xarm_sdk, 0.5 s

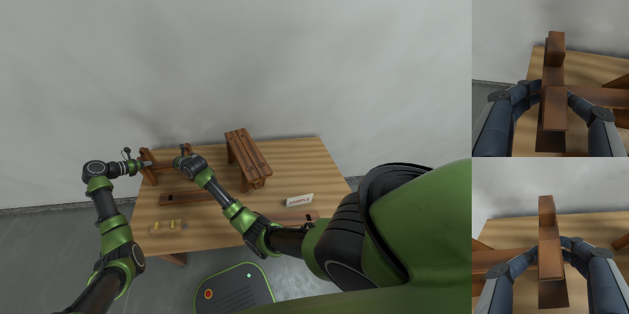R 696 18 909, 76 -18 -63, -22 -98 2, 20, tips 0 -19 144, 12 19 146, -12 18 146. L 739 231 904, 67 -20 -72, -23 -97 5, 20, tips 0 19 144, 12 -18 145, -12 -18 145. Base. Camera 106 -26 1578, 59 -22 -78, -35 -94 0
right.set_servo_cartesian([695.8, 17.9, 909.0, 177.9, -51.3, -11.0])
right.set_gripper_position(135)
right.move_thumb(0.0, -18.6, 143.8)
right.move_index(11.5, 18.6, 145.5)
right.move_middle(-11.5, 18.3, 145.6)
left.set_servo_cartesian([738.9, 230.9, 903.7, 175.8, -44.1, -10.6])
left.set_gripper_position(134)
left.move_thumb(0.0, 19.0, 144.0)
left.move_index(11.5, -18.1, 145.3)
left.move_middle(-11.5, -17.9, 145.2)
base.move(0.0, 0.0, 0.0)

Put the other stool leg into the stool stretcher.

right.set_servo_cartesian([695.8, 18.5, 908.5, 178.3, -51.3, -11.3])
right.set_gripper_position(34)
right.move_thumb(0.0, 2.0, 135.3)
right.move_index(11.5, -0.3, 137.6)
right.move_middle(-11.5, 0.4, 138.4)
left.set_servo_cartesian([737.1, 226.9, 901.7, 177.4, -44.2, -11.8])
left.set_gripper_position(36)
left.move_thumb(0.0, -4.9, 132.7)
left.move_index(11.5, -2.0, 139.1)
left.move_middle(-11.5, -1.1, 139.0)
